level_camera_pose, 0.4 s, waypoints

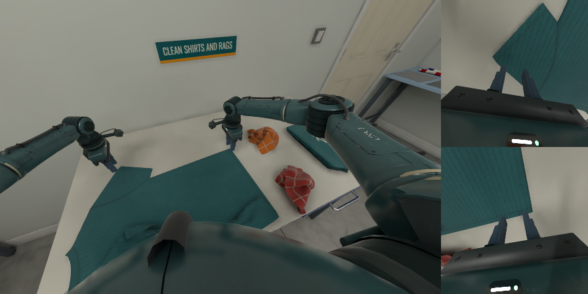R 48 500 496, -1 100 0, -39 0 92, 34. L -453 501 377, 1 100 -1, 48 -1 -88, 34. Base. Head -14 46. Camera 1379, 0 72 70, 100 0 0
R512625374499600500461500592034 L387625344501600499548499412034 B500500500 E500500

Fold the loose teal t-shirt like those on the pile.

R510628376499600500455500589034 L386629347500600500544500410034
